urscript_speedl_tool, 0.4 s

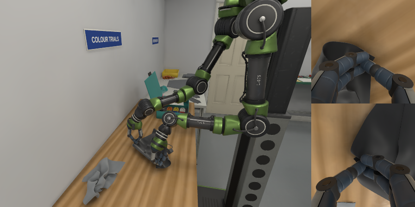R -125 586 822, 0 100 0, 100 0 -6, 0, tips 0 -5 146, 12 5 147, -12 6 147. L 14 591 640, 0 100 0, -79 0 -61, 0, tips 0 4 143, 12 0 145, -12 -3 146. Base. Camera 1494, 0 38 92, 100 0 0

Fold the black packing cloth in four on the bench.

speedl(in_tool([0.001, 0.002, -0.009, 0.00, 0.00, 0.00]), a=5) # right
rq_move(254) # right
set_thumb([0.000, 0.000, 0.000]) # right
set_index([0.000, 0.000, 0.000]) # right
set_middle([0.000, 0.000, 0.000]) # right
speedl(in_tool([0.000, 0.000, 0.000, 0.00, 0.00, 0.00]), a=5) # left
rq_move(255) # left
set_thumb([0.000, 0.000, 0.000]) # left
set_index([0.000, 0.000, 0.000]) # left
set_middle([0.000, 0.000, 0.000]) # left
set_base([0.000, 0.000, 0.000])
